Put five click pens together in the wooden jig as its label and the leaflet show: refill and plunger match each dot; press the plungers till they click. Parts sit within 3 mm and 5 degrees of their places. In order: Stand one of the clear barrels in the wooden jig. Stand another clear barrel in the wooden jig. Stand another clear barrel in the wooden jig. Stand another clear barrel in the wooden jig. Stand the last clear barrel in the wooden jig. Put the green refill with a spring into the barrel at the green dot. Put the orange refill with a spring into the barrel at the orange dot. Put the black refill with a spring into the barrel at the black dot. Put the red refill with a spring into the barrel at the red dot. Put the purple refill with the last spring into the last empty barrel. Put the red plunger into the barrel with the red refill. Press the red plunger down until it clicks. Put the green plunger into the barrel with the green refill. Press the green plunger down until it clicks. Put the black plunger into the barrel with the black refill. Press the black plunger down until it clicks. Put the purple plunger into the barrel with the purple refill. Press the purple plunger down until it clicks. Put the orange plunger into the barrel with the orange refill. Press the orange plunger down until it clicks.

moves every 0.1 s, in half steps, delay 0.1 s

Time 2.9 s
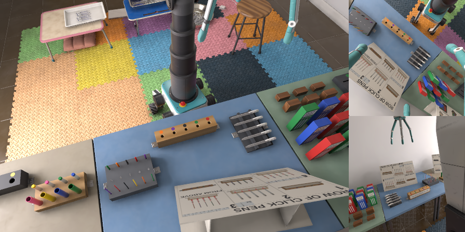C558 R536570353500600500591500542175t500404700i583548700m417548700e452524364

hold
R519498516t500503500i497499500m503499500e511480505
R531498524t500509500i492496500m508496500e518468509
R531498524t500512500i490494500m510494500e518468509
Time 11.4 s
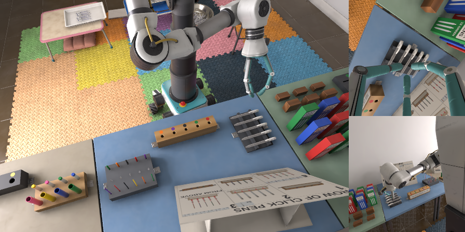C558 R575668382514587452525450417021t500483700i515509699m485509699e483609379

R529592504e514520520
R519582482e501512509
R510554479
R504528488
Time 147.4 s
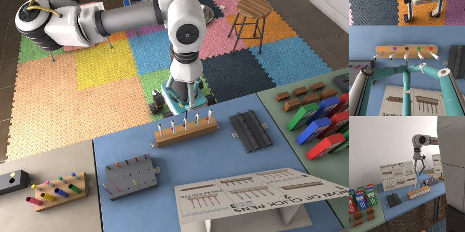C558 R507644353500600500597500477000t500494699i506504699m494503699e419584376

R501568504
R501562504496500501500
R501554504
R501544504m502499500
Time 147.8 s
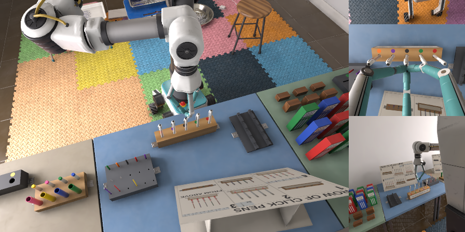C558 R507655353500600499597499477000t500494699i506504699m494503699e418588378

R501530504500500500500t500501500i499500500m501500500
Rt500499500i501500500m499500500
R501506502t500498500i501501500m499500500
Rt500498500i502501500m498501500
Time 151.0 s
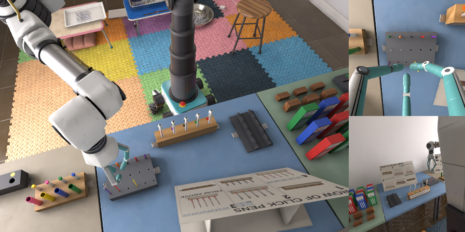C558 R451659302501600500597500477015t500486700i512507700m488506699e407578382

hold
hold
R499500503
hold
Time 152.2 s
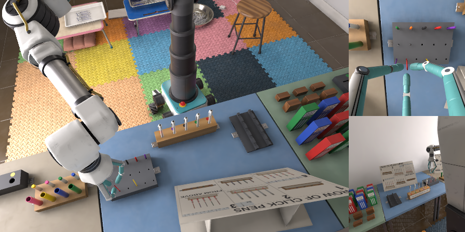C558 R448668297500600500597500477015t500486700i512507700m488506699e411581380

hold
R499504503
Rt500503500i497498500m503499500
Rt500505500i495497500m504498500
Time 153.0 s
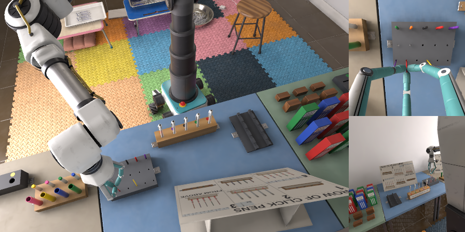C558 R448670297500600500597500477001t500493700i506503700m493504700e411581380

Rt500502499i497498499m503498499
Ri497498498m503498498
hold
hold
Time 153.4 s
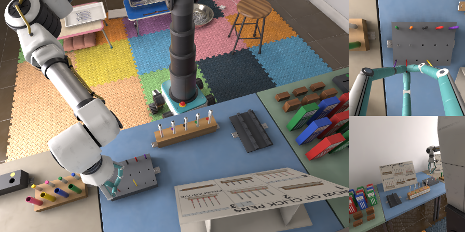C558 R448670297500600500597500477000t500494699i505502700m493504699e411581380

Ri497499499
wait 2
R501476502
R502452503
R502430503
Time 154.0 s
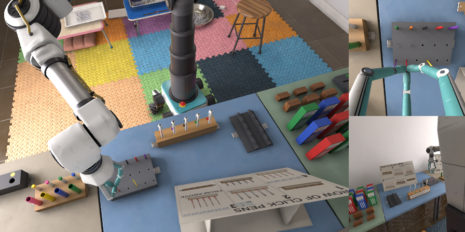C558 R448667297500600500597500477000t500494699i505503700m493504699e410580380

R501426509
R500434524
R498448540
R499470559
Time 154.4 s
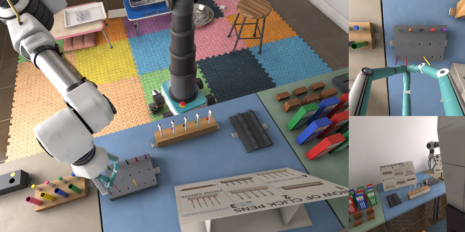C558 R448656299500600500597500477000t500494699i505503700m493504699e406576382

R497488563
R499498547
hold
hold
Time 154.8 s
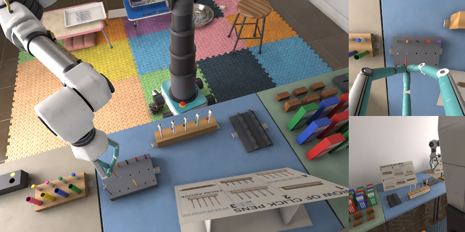C558 R448654307500600500597500477000t500494699i505503700m493504699e400574387

hold
hold
hold
R501510509
R502520511
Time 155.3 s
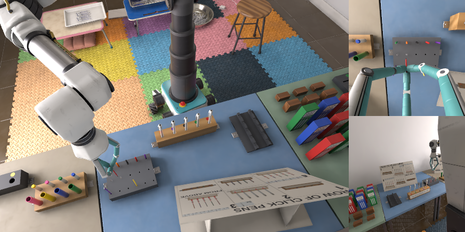C558 R448654308500600500597500477000t500494699i505503700m493504699e400574387

R501528512
R500528507
R501528504
R502526503
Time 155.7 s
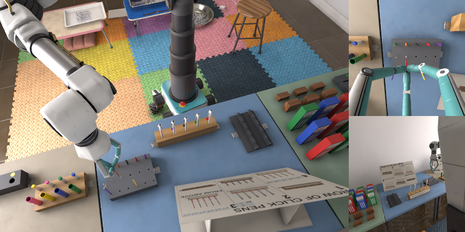C558 R448659309500600500597500477000t500494699i505503700m493504699e400575387

R502518503
hold
hold
hold
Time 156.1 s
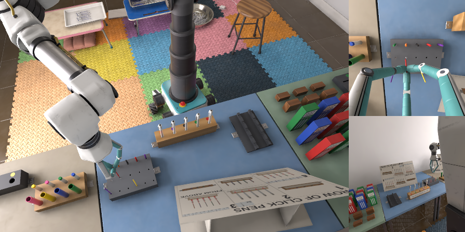C558 R448661309500600500597500477000t500494699i505503700m494504699e400576387

hold
hold
R501490502
R501482502
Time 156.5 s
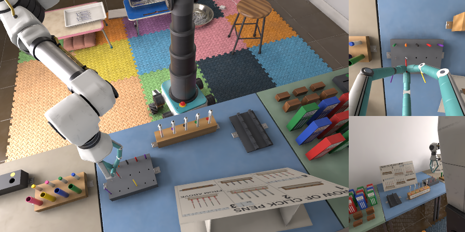C558 R448661309500600500597500477000t500494699i505503700m494504699e400576387

R503480501
R506488498
R505496497
R503504498
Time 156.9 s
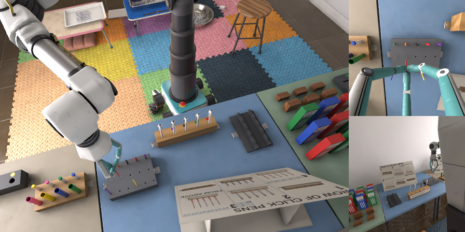C558 R448658308500600500597500477000t500494699i505503700m493504699e400575387

hold
hold
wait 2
R503498508
R501496512
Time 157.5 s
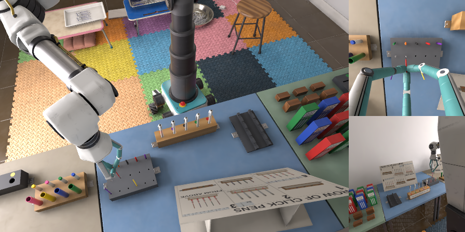C558 R449659308500600500597500477000t500494699i505503700m493504699e401575387

R501498512
hold
R501502504
hold
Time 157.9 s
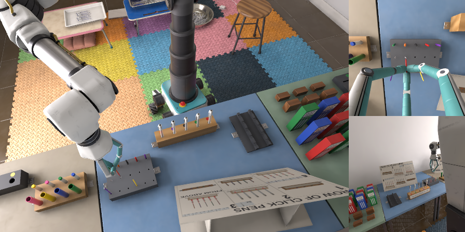C558 R449659309500600500597500477000t500494699i505503700m493504699e400575387

hold
hold
hold
R499498503
R499500503
R499502503
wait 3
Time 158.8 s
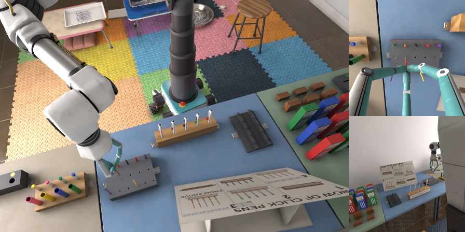C558 R448659309500600500597500477000t500494699i505503700m493504699e400575387

hold
R502504503
R502508503
hold
hold
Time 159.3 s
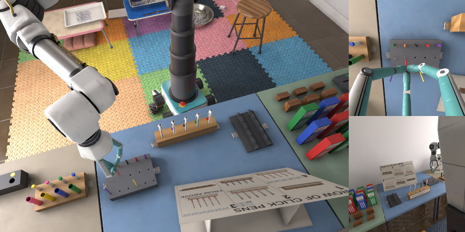C558 R449660309500600500597500477000t500494699i505503700m493504699e400575387

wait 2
R499506503
R498512501
R497516499
R498516501
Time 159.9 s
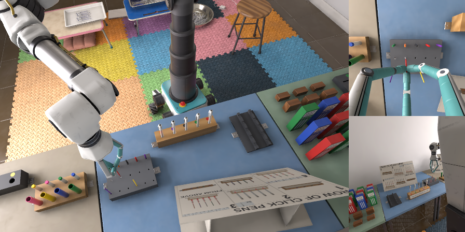C558 R448661309500600500597500477000t500494699i505503700m493504699e400576387

hold
hold
hold
hold
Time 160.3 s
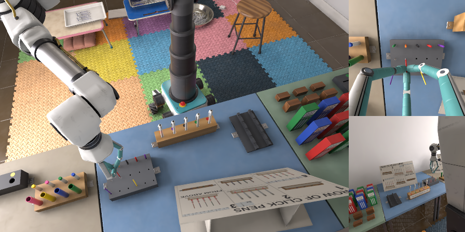C558 R448663309500600500597500477000t500494699i505503700m493504699e401576387

R499506503e499490498
R499512503
R501514502
R501514502
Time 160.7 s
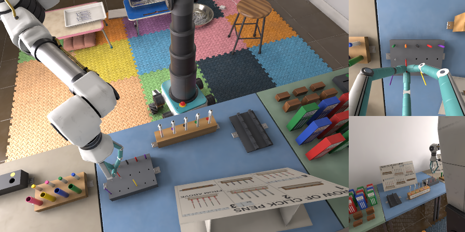C558 R448664309500600500597500477000t500494699i505503700m493504699e401576387

R501514502
R499512503
hold
hold
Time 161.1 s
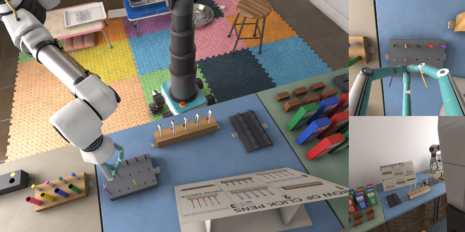C558 R448666309500600500597500477000t500494699i505503700m494504699e401577387

R502502503
hold
hold
hold
R499480503
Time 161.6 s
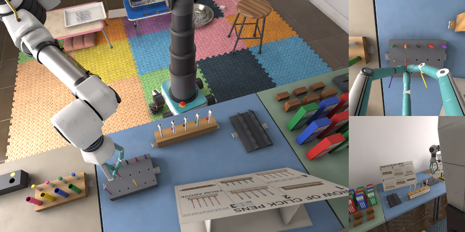C558 R448666309500600500597500477000t500494699i505503700m494504699e401577387

R499456503
R501426502
R502406503
R509386506
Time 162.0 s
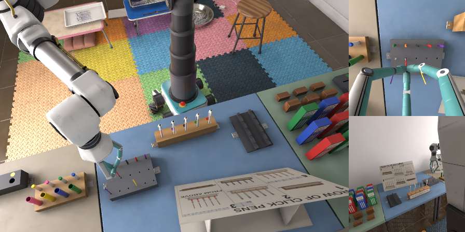C558 R448659309500600500597500477000t500494699i505503700m493504699e400574387

R520380515
R549392532
R576416547
R601448562503500501500
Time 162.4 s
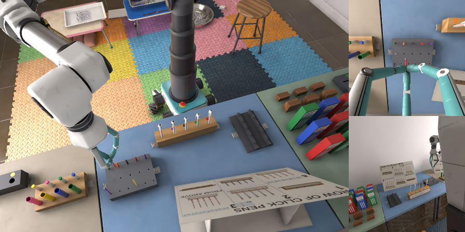C558 R453640312500600500597500477000t500494699i505503700m494504699e399569387

R614468567e525496476
R618482572503500498500e527506476
R620486572e532506473
R619486574
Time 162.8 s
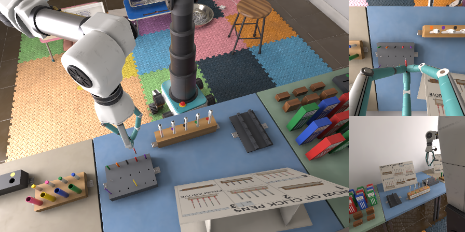C558 R471634323501600500597500477000t500494699i505503700m494504699e403570383

R620488572
R620486572502500499500
R619488574503500498500
R619486574
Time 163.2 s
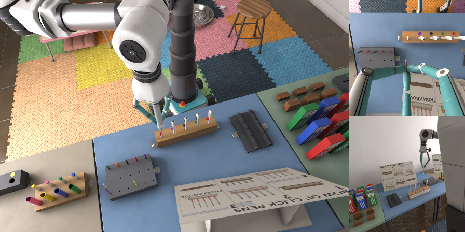C558 R491631334501600501597499477000t500494699i505503700m494504699e412574377

R619488574
R618488572502500499500
R615490569503500498500e579504463
R604494562e573486464
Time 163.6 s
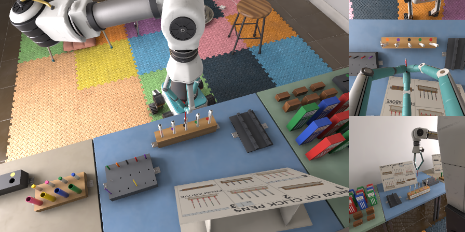C558 R511629346502600502597499477000t500494699i505503700m494504699e426578371

R589500555e562480470
R577508549e556488476
R567514544e549500483
R549512532
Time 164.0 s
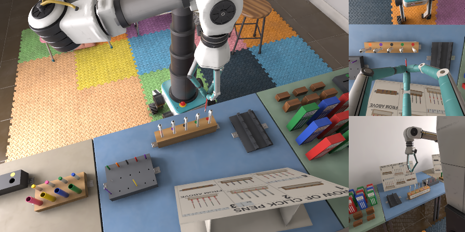C558 R526629355502600503597499477000t500494699i505503700m494504699e437577366

hold
hold
hold
hold
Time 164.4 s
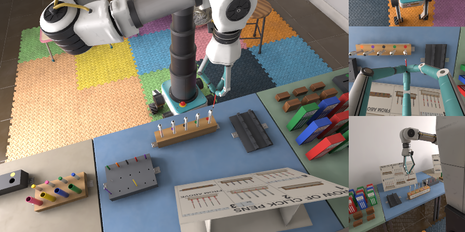C558 R531630358502600503597498477000t500494699i505503700m494504699e439577366

R500508507
R500514510
R497520514
R497522514
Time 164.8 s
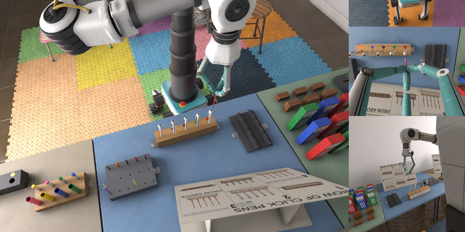C558 R530631359503600503597498477000t500494699i505503700m494504699e439578366

R498522511
R500524507
R501524504
R501524504
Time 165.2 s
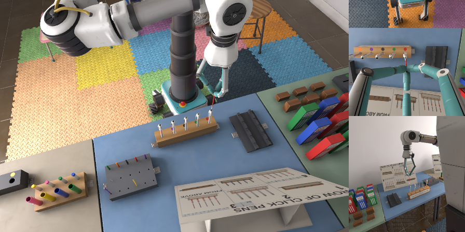C558 R530635360503600503597498477000t500494699i505503700m494504699e438580366

R501524504
R501522502
R501516502
hold
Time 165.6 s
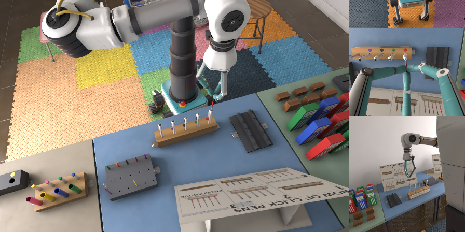C558 R530639360503600503597498477000t500494699i505503700m494504699e438582367

hold
hold
R501524502
R501546502
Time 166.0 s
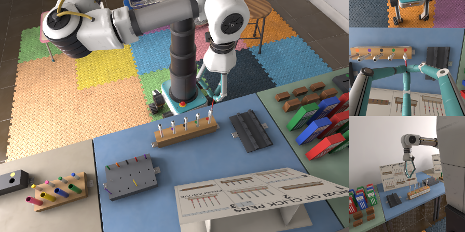C558 R530639360503600503597498477000t500494699i505503700m494504699e438582367

R499566503
R499572503
R501568502
R502564503
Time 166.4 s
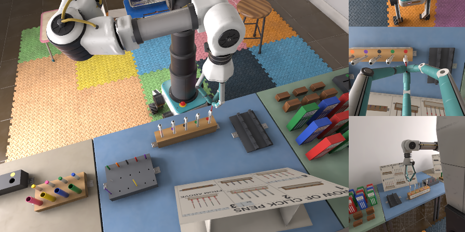C558 R530651360503600504597498477000t500494699i505503700m494504699e437587369

R501554502
R502544503i498499499m502499500
R499528503t500501500i499500500m501500500
Rt500499500i501500500m499500500
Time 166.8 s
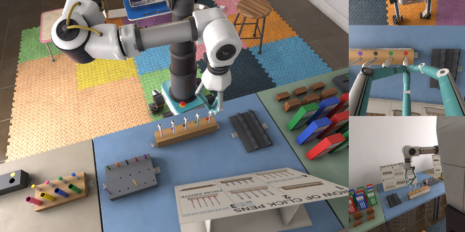C558 R530659360503600504597498477001t500494699i505503700m493504700e437590371

Rt500498500i501501500m499500500
R501502502t500498500i502501500m498501500
Rt500497500i502501500m498502500
Rt500495500i506503500m495503500
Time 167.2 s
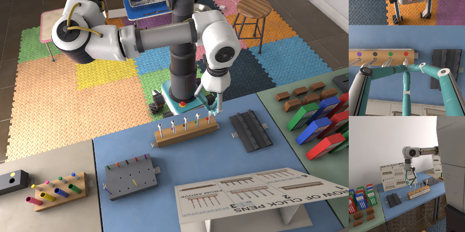C558 R530659360503600503597498477006t500491700i507504700m491505700e437591371

Rt500495500m497502500
hold
hold
hold
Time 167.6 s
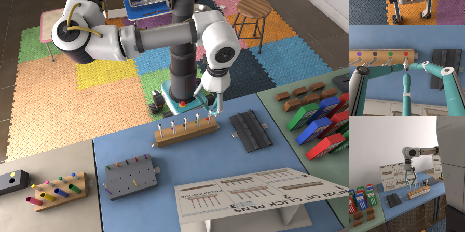C558 R530659360503600503597498477015t500486700i512507700m488507700e437591371

hold
R497478499
R488458494
R463456475
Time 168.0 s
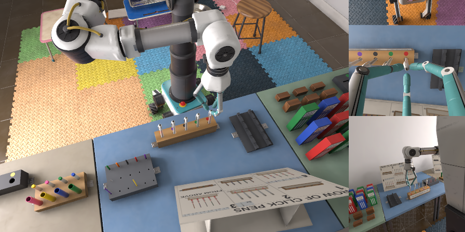C558 R529656360503600503597498477015t500486700i512507700m488507700e437589370

R432474454
R408490437498500501500e423456515
R398500429
R394502427
